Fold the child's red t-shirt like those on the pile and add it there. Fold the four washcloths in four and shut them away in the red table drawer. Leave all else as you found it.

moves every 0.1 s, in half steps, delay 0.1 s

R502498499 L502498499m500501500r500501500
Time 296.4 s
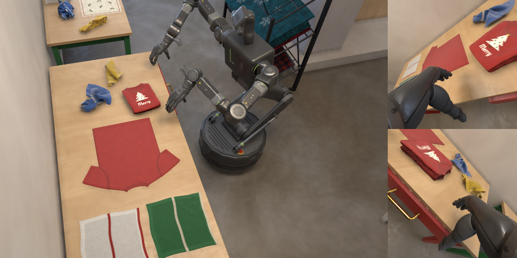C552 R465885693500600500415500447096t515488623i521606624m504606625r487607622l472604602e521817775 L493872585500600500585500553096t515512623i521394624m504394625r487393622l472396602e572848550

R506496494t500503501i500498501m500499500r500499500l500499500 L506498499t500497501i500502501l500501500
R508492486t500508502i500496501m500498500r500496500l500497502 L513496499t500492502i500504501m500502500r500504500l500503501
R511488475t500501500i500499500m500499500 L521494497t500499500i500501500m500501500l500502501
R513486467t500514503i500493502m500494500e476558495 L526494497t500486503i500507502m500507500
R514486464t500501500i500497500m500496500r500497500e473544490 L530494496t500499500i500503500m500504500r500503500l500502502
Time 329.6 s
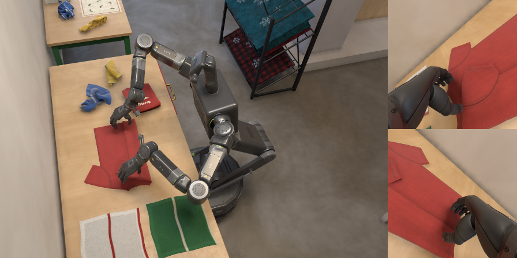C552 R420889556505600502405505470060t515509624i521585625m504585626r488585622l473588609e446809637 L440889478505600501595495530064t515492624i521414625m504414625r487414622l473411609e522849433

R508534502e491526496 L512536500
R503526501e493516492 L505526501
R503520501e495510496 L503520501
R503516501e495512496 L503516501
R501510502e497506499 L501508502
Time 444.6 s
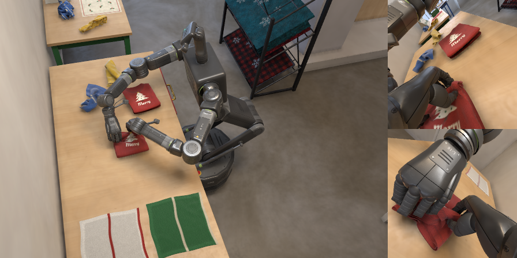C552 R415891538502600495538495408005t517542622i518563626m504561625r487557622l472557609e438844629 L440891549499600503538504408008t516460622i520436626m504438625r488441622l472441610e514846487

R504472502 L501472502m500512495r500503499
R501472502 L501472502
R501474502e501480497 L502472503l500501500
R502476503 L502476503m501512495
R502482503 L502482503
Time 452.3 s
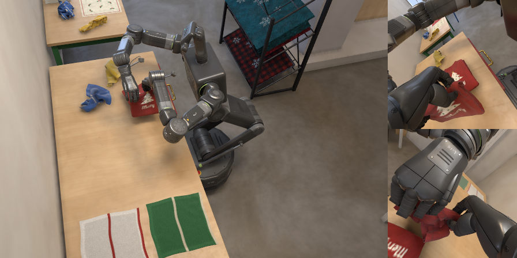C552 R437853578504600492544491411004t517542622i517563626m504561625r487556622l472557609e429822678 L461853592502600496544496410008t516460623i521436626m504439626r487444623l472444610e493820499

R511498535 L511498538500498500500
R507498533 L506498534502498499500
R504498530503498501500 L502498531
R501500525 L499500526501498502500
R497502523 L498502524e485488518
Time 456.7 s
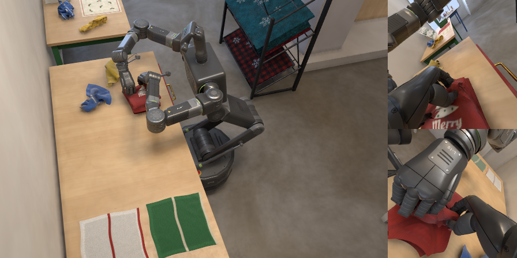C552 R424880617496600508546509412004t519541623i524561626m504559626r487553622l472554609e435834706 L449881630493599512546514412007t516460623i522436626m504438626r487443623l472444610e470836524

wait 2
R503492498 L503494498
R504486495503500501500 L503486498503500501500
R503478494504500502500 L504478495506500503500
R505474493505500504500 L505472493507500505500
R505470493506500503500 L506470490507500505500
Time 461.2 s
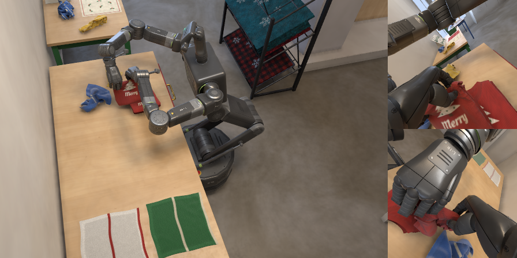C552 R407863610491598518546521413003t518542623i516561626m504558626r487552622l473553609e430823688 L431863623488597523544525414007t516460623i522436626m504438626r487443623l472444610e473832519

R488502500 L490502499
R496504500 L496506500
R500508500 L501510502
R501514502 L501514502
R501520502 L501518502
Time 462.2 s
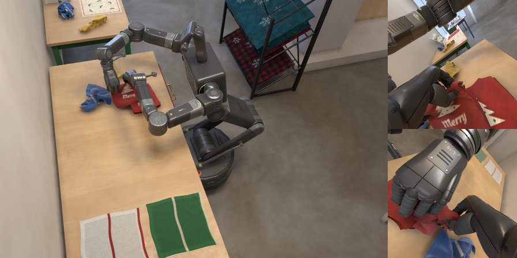C552 R404869610490598518545521413003t518542623i516561626m504558626r487552622l473553609e430826688 L428870624488597523544526414007t516460623i522436626m504438626r487443623l472444610e472835519

R502498499
hold
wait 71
R507498500 L507498500
R513498502 L514498501
R520498502 L522498501
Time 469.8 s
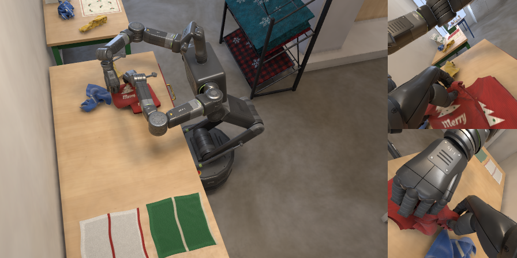C552 R405870610490598518546521413003t518542623i516561626m504558626r487552622l473553609e430827689 L429870624488597523544526414007t516459623i522436626m504438626r487443623l472444610e473835519

R524498502e503492510 L525500504
R529500502 L527500503
R528500504 L528500504
R528500504 L527500503
R527500503 L528502504
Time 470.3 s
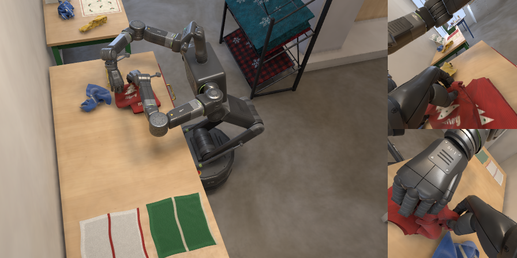C552 R410870611490598518545521413003t518542623i516561626m504558626r487552622l473553609e431826692 L434871625488597523544526414007t516460623i522436626m504438626r487443623l472444610e473835518

R527500503 L528502504
R528502504 L528502504
R528502504 L530500503
R530502503 L530500503
R530502503 L530502503
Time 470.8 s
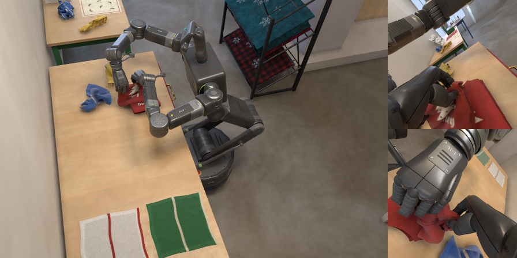C552 R417871612490598518545521413003t518542623i516561626m504558626r487552622l473553609e432827695 L441872626488597523544525414007t516460623i522436626m504438626r487443623l472444610e474836517

R528502504 L528504504
R527504503 L528504504e501502497
R527504503 L528504504e500500500
R525506504 L525504504e500502500
R523506503 L524506502e502506499
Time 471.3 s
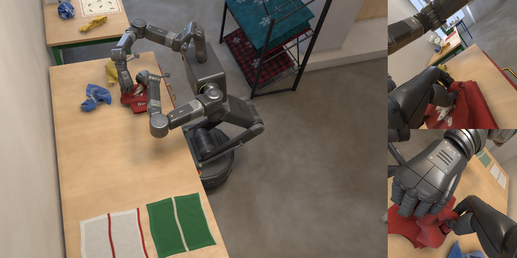C552 R423872613490598518546521413003t518542623i516561626m504558626r487552622l473553609e432827698 L447873627488597523544526414007t516460623i522436626m504438626r487443623l472444610e474837517

R522508501499500498500 L522508501
R521510500497500499500 L522510501499500498500
R519512501496500498500 L519512501496500498500
R517512502 L517512502
R512510500497502499500 L514510501497500499500
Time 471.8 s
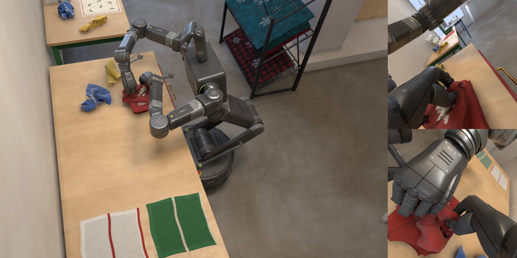C552 R428876614492598516546518413003t518542623i516561626m504558626r487552622l473553609e433829700 L452876627489597521545523414007t516460623i522436626m504438626r487443623l472444610e474838518

R509508499497502499500 L512508500
R506504499
hold
L502498499
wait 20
R502492499 L502492499499500498500
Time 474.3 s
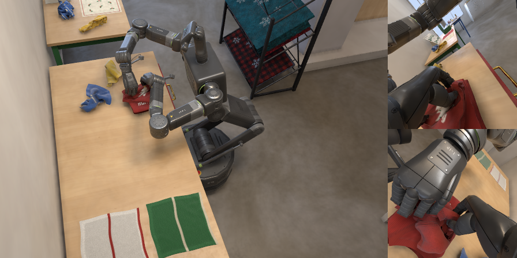C552 R429877614492599515545517413003t518542623i516561626m504558626r487552622l473553609e434830701 L453878628489597520545523414007t516460623i522436626m504438626r487443623l472444610e474839518

R501486497497500499500 L501484497
R499474498 L499474498496500498500
R499468498496500498500e501486502 L499468498495500499500
R497462499496500498500 L497462499495500499500
R496460498494500497500 L498460497495500499500
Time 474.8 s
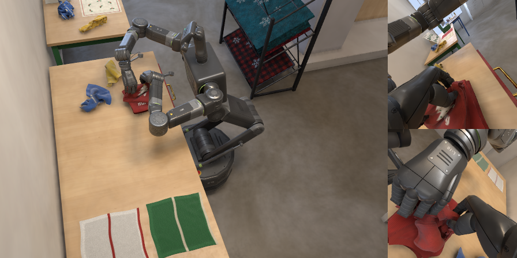C552 R428871614494599513546514412003t518542623i516561626m504558626r487552622l473553609e434828702 L452872627491598517545519413007t516460623i522436626m504438626r487443623l472444610e472834519

R496456498494500497500 L497454499494500497500
R497454499493500495500 L497454499491500496500
R498450501491500496500 L497450502490500494500e496450516
R497448502491500496500 L497448502490498494500e497450518
R497444502491500496500 L495444503490498494500e497450523
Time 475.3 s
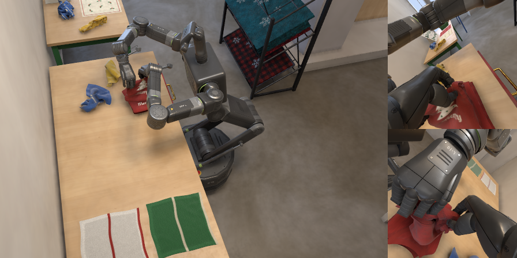C552 R427860613497600506546506412003t518542623i516562626m504558626r487552622l473553609e435825703 L451861627495599510546511412007t516460623i522436626m504438626r487444623l472444610e472823523

R497444502491500496500 L498444504490500494500
R497452502493500495500 L497452502491500496500
R498462501495500496500 L498462501494500497500i498525490
R500478500 L500478500
Lt505467482m501513494
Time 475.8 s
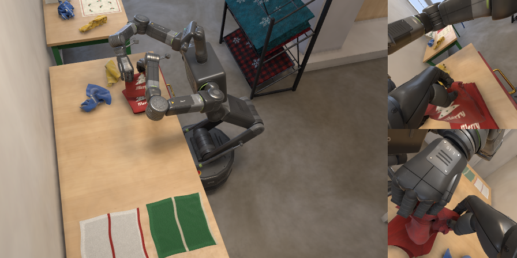C552 R426850614500600500547500412003t518542623i516562626m504558626r487552622l473553609e435824703 L450851628499600503546504411007t515460623i518437626m504439626r487444623l472444610e471816527

hold
hold
hold
hold
Ll500501500
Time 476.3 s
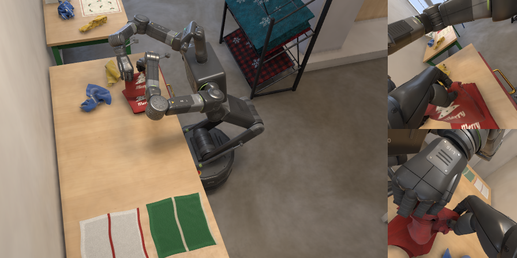C552 R426850614500600500547500412003t518542623i516562626m504558626r487552622l473553609e435823703 L450851628499600503546504411007t515460623i516437626m504440626r487444623l472444610e471815527

B499497500
B496487500
B491474501
L502498508498500501500 B486461502
B483451502
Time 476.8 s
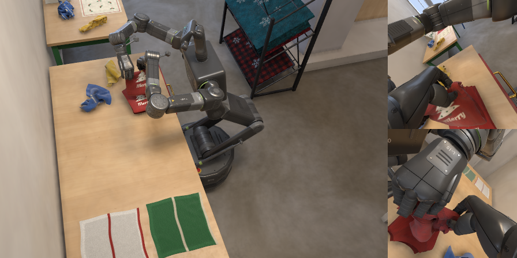C552 R426850620500600501547501412003t518542623i516562626m504558626r487552622l473553609e435823708 L450851634499600504546504412007t515460623i516437626m504440626r487444623l472445610e471815532

L502498508 B481445502
B481443502
B481446502
B483452502
B487462502
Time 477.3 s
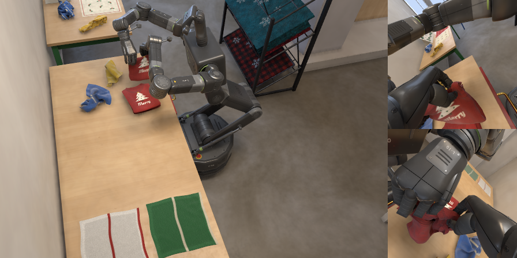C552 R427850654500600500547500412003t518542623i516562626m504558626r487552622l473553609e436823742 L451851668499600503547503412007t515460623i516437626m504440626r487444623l472445610e473815567

B491474501
B496488501
hold
hold
hold
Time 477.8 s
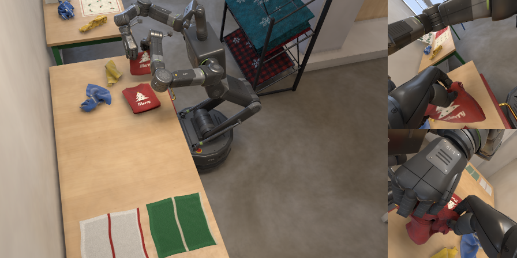C552 R427850659500600501548501412003t518542623i516562626m504558626r487552622l473553609e435823748 L451851673499600503547504412007t515460623i516437626m504440626r487444623l472445610e474815573

hold
hold
hold
hold
hold
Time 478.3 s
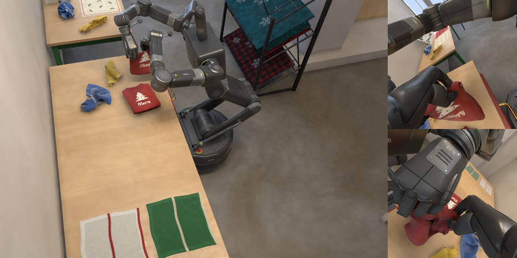C552 R427850660500600500548500412003t518542623i516562626m504558626r487552622l473553609e436823749 L451851674498600503547503412007t515460623i516437626m504440626r487444623l472445610e474815574

hold
hold
hold
hold
hold
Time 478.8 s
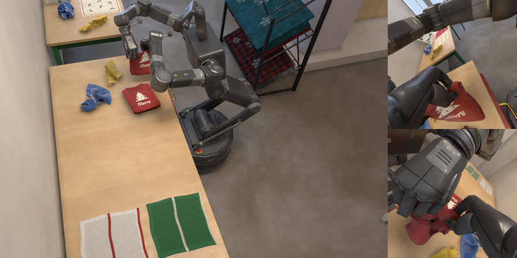C552 R427850660500600500548500412003t518542623i516562626m504558626r487552622l473553609e436823749 L451851674498600503547503412007t515460623i516437626m504440626r487444623l472445610e474815574

hold
R499504498500504500500 L501504495500504500500
R496510498500508500500 L502510487500508500500
R494520497500514500500 L501520481500512500500
R494526497500516500500 L499524482501514502500
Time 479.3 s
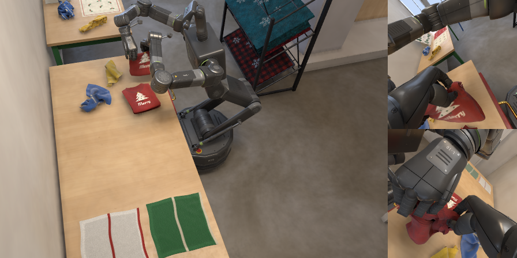C552 R426852660500600500544500410003t518542623i516562626m504558626r487552622l473553609e436824750 L451853672499600503543503410007t515460623i516437626m504440626r487444623l472445610e474818572

R495532496501512502500 L499530487501512502500
R496532498501506502500 L499532494
R499532498501502502500 L501532497
R498532501 L500532500503500501500
R499534503501500502500 L501534502
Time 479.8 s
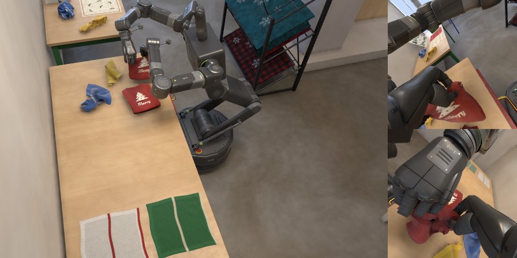C552 R425860659500600501538501408003t518542623i516562626m504558626r487553622l473553609e436827751 L450860671498600504538504408007t515460623i516437626m504440626r487444622l472445610e474823570

R499536505503500501500 L499536503
R499536505503500501500e501506502 L500536504501500502500
R499536505503500501500e502506503 L500534507504500502500
R500528504e501506502 L500530507
R502522503501500502500e501514506 L500524504
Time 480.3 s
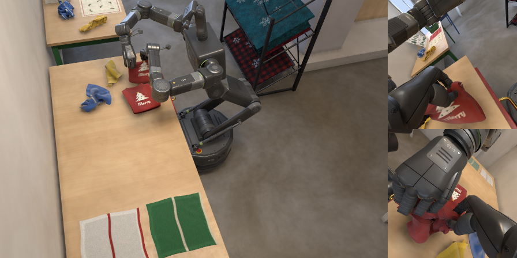C552 R424870661499600503539503408003t518542623i516562626m504558626r487553622l473553609e436830753 L450870672497600506538507408007t516460623i516437626m504440626r487444622l472445610e473830570

R501510502e500510504
Re500502500 L501502502
hold
hold
L503498498
